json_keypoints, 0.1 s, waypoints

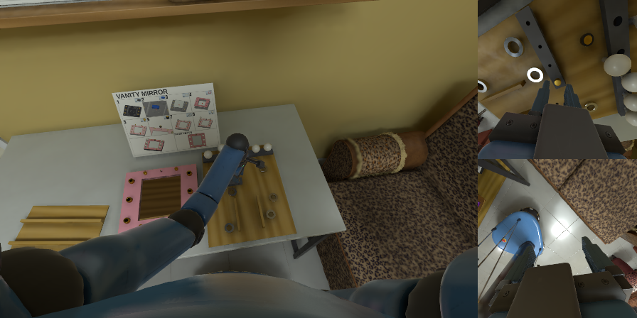R 31 -511 117, 0 0 -100, -40 -92 0, 94. L 541 28 67, -1 0 -100, 92 -40 -1, 31. Base. Camera 100 3 884, 54 3 -84, 5 -100 0
{"right": {"points": [31.8, -511.4, 236.7, 54.3, -458.9, 116.7, 8.7, -563.4, 116.6]}, "left": {"points": [541.5, 28.1, 186.6, 564.1, 17.7, 66.5, 517.4, 38.3, 66.7]}, "base": [0.0, 0.0, 0.000]}

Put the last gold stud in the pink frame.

{"right": {"points": [32.1, -511.0, 236.8, 53.9, -458.8, 116.6, 9.2, -563.7, 117.0]}, "left": {"points": [541.8, 29.0, 164.2, 564.3, 18.0, 44.2, 517.8, 38.9, 44.3]}, "base": [0.3, 0.0, -0.001]}
